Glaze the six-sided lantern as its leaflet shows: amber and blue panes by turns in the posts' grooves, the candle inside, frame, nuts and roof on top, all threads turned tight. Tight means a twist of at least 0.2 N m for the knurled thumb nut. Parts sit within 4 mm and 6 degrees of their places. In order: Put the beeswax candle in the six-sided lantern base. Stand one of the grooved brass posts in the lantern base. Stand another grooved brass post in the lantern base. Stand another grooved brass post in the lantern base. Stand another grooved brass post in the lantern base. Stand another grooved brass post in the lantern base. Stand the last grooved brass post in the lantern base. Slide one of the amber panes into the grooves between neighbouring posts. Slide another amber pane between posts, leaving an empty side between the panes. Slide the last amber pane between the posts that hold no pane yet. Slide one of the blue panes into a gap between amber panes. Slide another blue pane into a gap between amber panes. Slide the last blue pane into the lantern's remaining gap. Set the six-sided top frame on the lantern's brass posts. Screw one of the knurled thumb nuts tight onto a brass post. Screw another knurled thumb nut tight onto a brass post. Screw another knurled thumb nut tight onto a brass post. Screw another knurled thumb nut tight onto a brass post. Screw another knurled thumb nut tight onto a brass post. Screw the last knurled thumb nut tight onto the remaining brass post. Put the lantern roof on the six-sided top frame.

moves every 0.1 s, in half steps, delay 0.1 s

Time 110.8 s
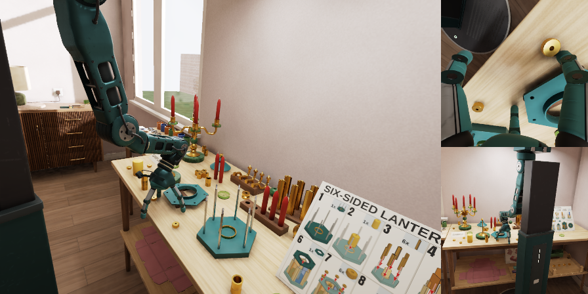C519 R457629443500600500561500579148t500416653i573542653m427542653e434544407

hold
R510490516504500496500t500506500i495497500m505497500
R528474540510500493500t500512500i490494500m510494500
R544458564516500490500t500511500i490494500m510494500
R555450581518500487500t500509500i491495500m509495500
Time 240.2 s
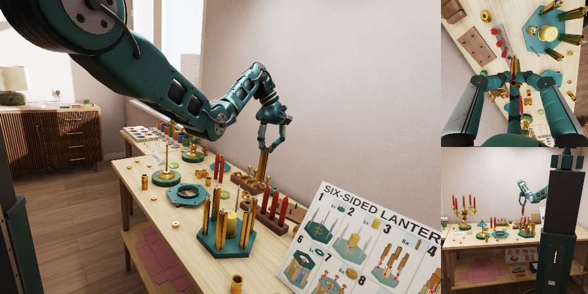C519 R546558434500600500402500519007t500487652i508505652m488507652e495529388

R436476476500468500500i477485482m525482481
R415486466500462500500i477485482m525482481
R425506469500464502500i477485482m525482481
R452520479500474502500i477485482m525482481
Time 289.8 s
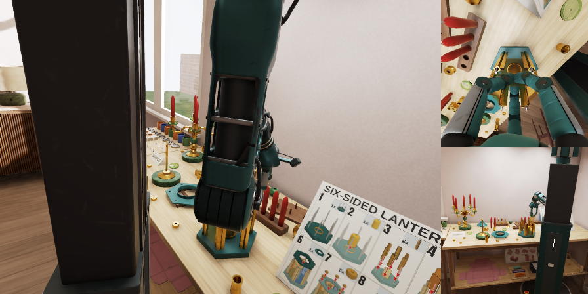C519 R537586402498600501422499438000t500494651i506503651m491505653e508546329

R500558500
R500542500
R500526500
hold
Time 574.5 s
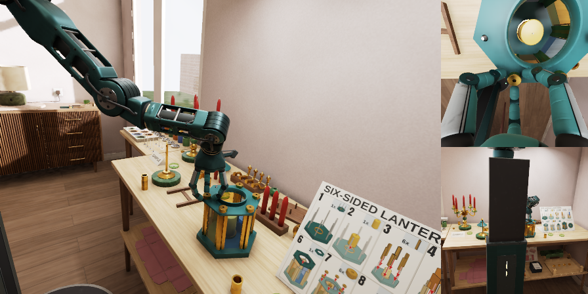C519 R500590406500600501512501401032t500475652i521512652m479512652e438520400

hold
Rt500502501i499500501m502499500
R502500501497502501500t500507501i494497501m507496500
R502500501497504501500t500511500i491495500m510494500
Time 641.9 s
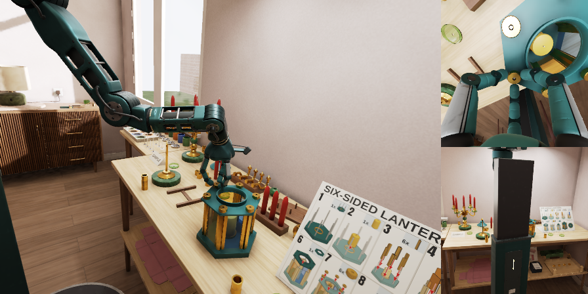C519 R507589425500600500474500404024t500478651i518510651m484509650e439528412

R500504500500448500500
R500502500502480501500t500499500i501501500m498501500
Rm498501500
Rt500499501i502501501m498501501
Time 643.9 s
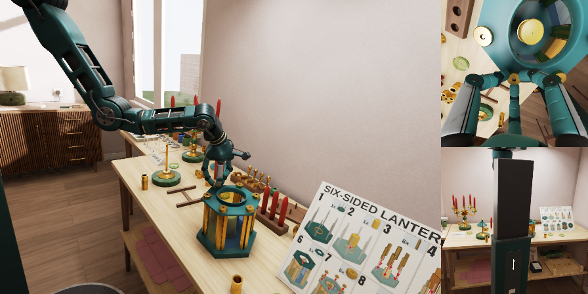C519 R507590425500600500420500439017t500481652i514508651m486508651e427535416

Rt500507497i492495496m507495496
Rt500499500i501500500m499500500
Rt500499500
Rt500498500i501501500m499500500
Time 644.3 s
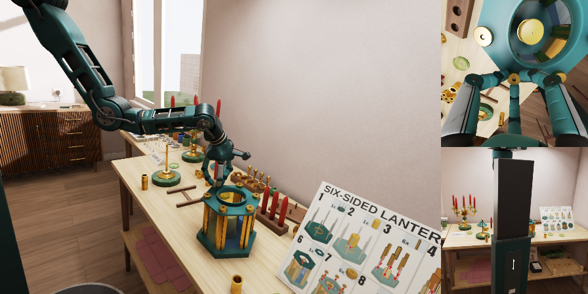C519 R507590425500600500420500440021t500480652i516509652m484509652e427535415

Rt500498500i502501500m499500500
Rt500495500i506503500m496502500
Rm494503500
Rm494503500
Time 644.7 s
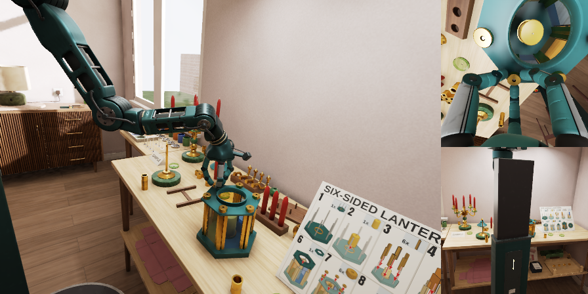C519 R508590425500600500420500440028t500476652i519511652m481511652e427535416

Ri502501501m497502501
Ri502501501
hold
R502500501
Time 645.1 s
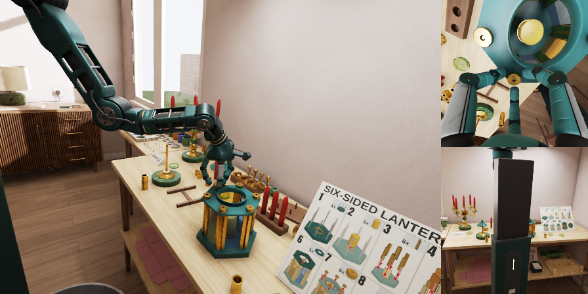C519 R507590425500600500420500440035t500474652i522513652m477513653e427535416

hold
R502502501500500500500
R502498501
R500478500
R501460498
R498468499
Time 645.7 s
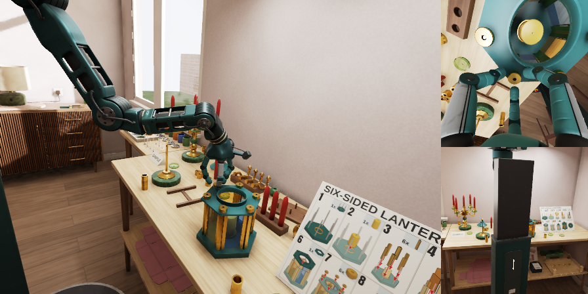C519 R508587425500600500420500440035t500474652i523513653m477513653e428535416

hold
hold
hold
B501500500
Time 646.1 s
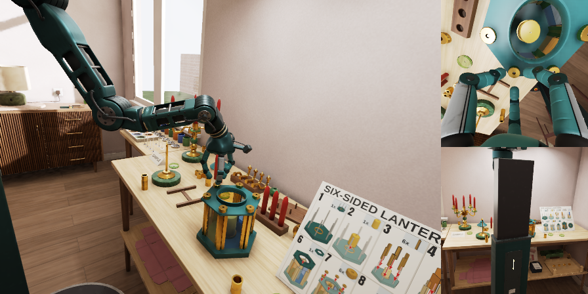C519 R507584425500600500420500440035t500474652i523513653m477513653e428535416

B507500500
B519500500
B533500501
R508504506 B545500501
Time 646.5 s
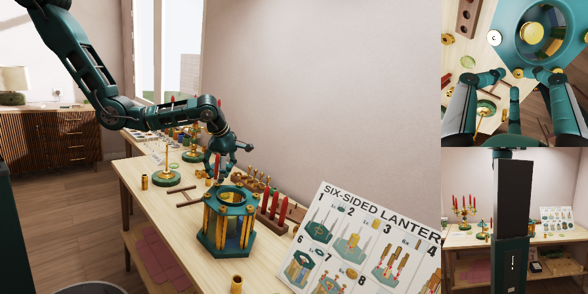C519 R511583429501600501420501440035t500474652i523513653m477513653e433535421

B554500501
B560500501
B563500501
B562500501
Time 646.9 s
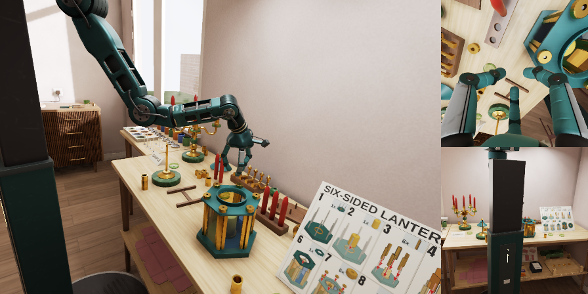C519 R530584449500600500420500440035t500474652i523513653m477513653e450535439

B558500501
B551500501
B541500500
B529500500
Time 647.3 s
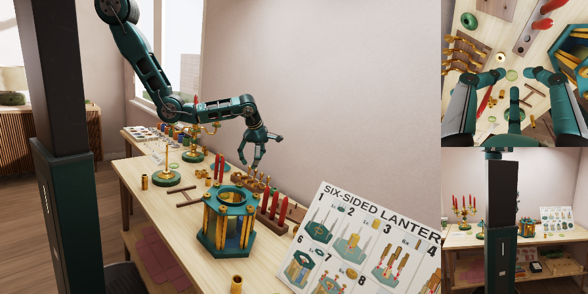C519 R545584466500600500420500440035t500474652i523513653m477513653e465535456

B515500500
hold
hold
hold
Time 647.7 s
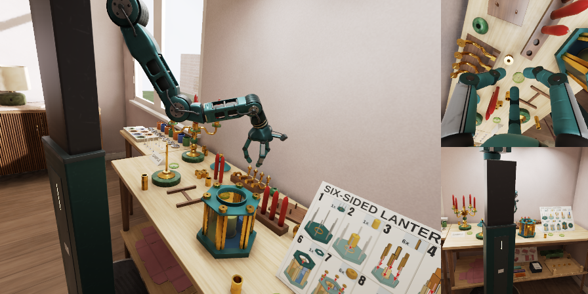C519 R547584468500600500420500440035t500474652i523513653m477513653e467535459

hold
hold
hold
hold
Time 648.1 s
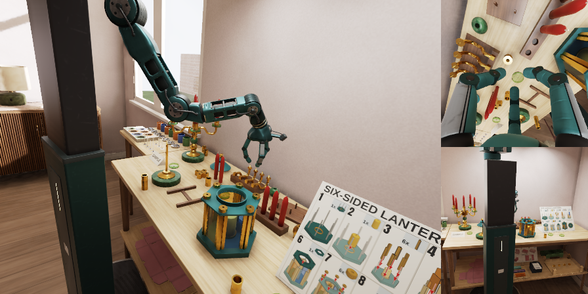C519 R547584468500600500420500440035t500474652i523513653m477513653e467535458

hold
hold
hold
R491502526500496500500t500497500i503501500m497501500
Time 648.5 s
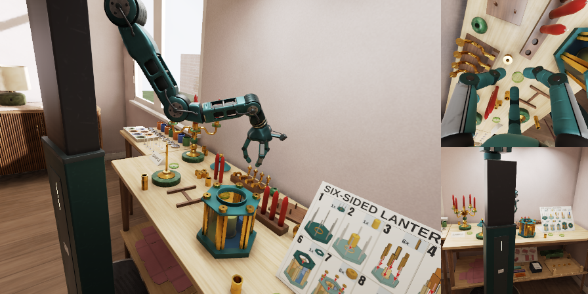C519 R546584468500600500420500440035t500474652i523513653m477513653e467535458

R479504556500492500500t500496500i504502500m497502500
R467504582500486500500t500496500
R459506602500484500500
R456506612500482500500
